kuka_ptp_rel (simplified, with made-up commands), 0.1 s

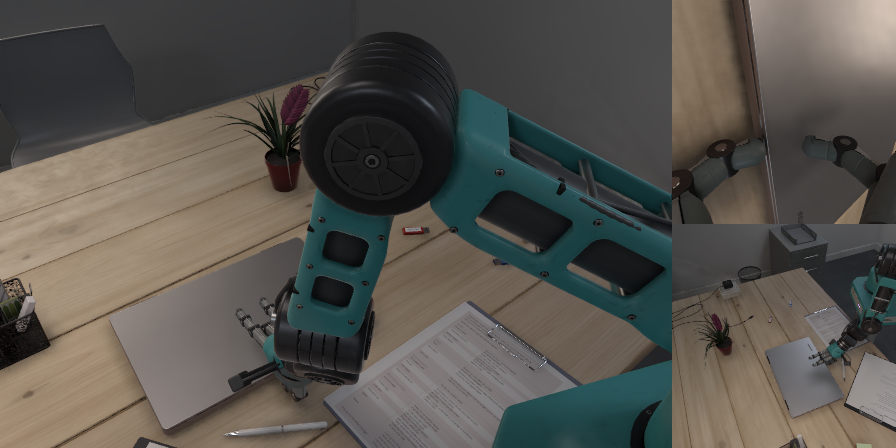R joints -61 59 120 27 -26 49, 372 373 20, 58 19 -79, 76 24 61, 22, tips 0 -19 107, 19 85 110, 0 18 109, -19 85 110. Camera -127 442 676, 74 -23 -63, -29 -96 1

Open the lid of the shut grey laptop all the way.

PTP_REL {A1 0.15, A2 -0.15, A3 -0.13, A4 -0.13, A5 0.18, A6 -0.29}
GRIP(22.6)
SET_thumb({thumb_x 0.0, thumb_y 0.1, thumb_z 1.1})
